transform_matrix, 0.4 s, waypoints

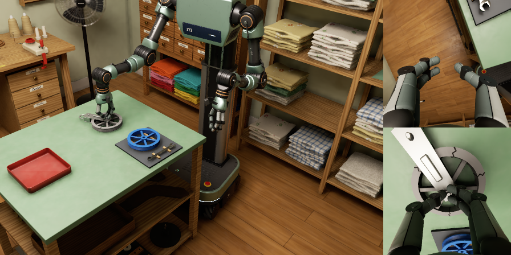R 565 -295 53, 0 0 -100, -97 25 0, 0, tips 0 -10 145, 12 7 146, -12 8 146. L 441 272 137, 37 0 -93, -56 -80 -23, 27, tips 0 23 145, 12 -22 147, -12 -22 147. Base. Camera 1717 908 1087, -71 -42 -56, -53 85 4
right matrix: -0.247 -0.969 -0.002 0.565 -0.969 0.247 -0.004 -0.295 0.005 0.001 -1.000 0.053; gripper: 0.000; thumb: 0.000 -0.010 0.145; index: 0.012 0.007 0.146; middle: -0.012 0.008 0.146
left matrix: 0.742 -0.557 0.374 0.441 -0.601 -0.800 0.001 0.272 0.299 -0.225 -0.927 0.137; gripper: 0.027; thumb: 0.000 0.023 0.145; index: 0.012 -0.022 0.147; middle: -0.012 -0.022 0.147
base: 0.000 0.000 0.000

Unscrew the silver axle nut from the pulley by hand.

right matrix: -0.618 -0.786 0.003 0.563 -0.786 0.618 -0.005 -0.296 0.002 -0.005 -1.000 0.055; gripper: 0.013; thumb: 0.000 -0.016 0.145; index: 0.012 0.014 0.146; middle: -0.012 0.014 0.146
left matrix: 0.742 -0.557 0.374 0.441 -0.601 -0.800 0.001 0.272 0.299 -0.226 -0.927 0.137; gripper: 0.028; index: 0.012 -0.022 0.146; middle: -0.012 -0.022 0.146
base: -0.001 0.000 0.000
